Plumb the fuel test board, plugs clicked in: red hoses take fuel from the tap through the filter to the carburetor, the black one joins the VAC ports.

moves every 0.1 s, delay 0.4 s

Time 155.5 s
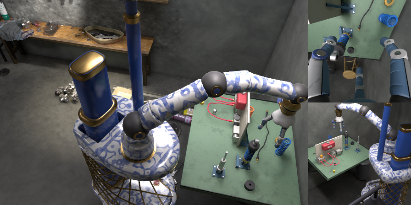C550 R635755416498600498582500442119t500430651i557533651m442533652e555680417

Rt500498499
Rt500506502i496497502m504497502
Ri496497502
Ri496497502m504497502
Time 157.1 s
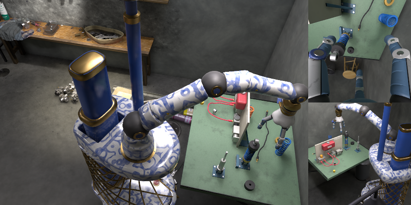C550 R635755416498600498582500443115t500437652i557533652m442533652e555680417

R503512503500496500500t500510498i496498497m504497497
R504516504500495500500t500512500i493496499m507495499
R503517504500495500500t500509500i491495500m509495500
R503518504500494500500t500504500i490494500m511494500
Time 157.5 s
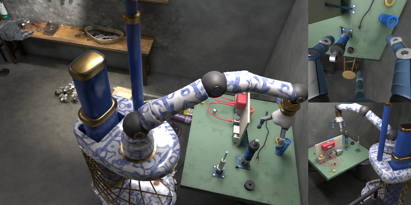C550 R635757416498600497583500444121t500434647i561535648m440535648e556680417

R503518504500494500500i490494500m510494500
R504518504500495500500t500501500i491494500m510494500
R504518504500495500500t500504500i490494500m510494499
R503518504500495500500t500506499i490494496m510494495
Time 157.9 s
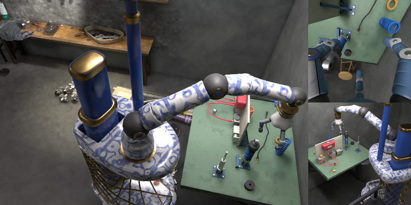C550 R636763418498600497586500449102t500446647i553531647m447530647e557683418

R503518503500495500500t500507500i490494493m511494492
R502519502500496500500t500509497i490494488m511494487
R500519501t500511493i490494489m510494490
R499519500500499500500t500512489i490495492m509495494
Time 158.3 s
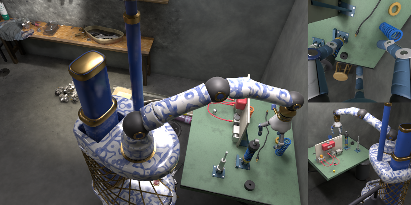C550 R638772420498600497590500457078t500449647i540523646m461522645e560689419

R499519500t500512489i490495497m508495498
R499519499500499500500t500510492i493496499m504498499
R499519499t500507496m504498500
R499519499t500505499m502499500
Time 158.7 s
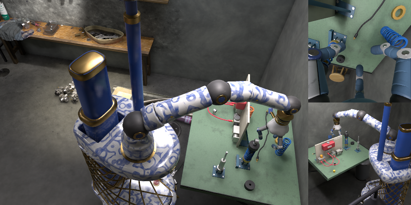C550 R638781420498600497592500461050t500462640i527515634m474515633e562693419

R499519499t500501502m501500500
R498519499t500501499i494497497m506496497
R498519499500499499500t500502499i499500500m501500500
R498519499t500504497i497498498m503498498
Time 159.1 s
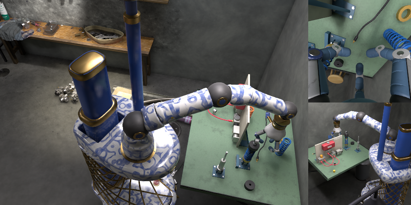C550 R638789420498600497592500461034t500473633i520512633m479512633e563697419

R499519499t500503500i503501501m498501501
R499519499m498501501
R498518499
R499515499
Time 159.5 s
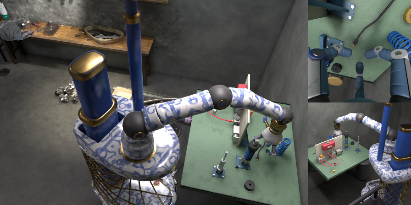C550 R637798419499600497592500462028t500475632i517510632m482511632e564700419

R499511499
R499506499
hold
hold
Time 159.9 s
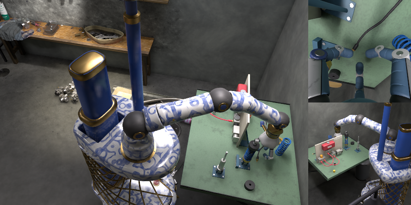C550 R637805419499600497592500462030t500477632i520511632m481511632e565704419

R499503498
R498507497500501500500
R496512494500502500500
R495516492500503500500
R496518494
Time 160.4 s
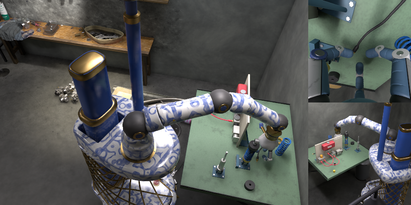C550 R637807419499600497592500462030t500477632i520511632m480511632e565705419

R497519497500502500500
R499515499500501500500
R500509499
R500504499
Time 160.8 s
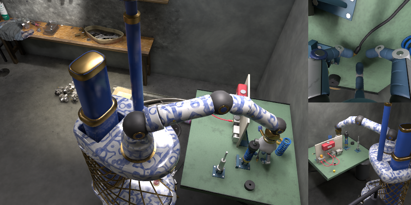C550 R635813416499600497591500459030t500477632i520511632m480511632e566708418

hold
Ri501501502
Rt500500501
Rt500502501i499500502m502499500
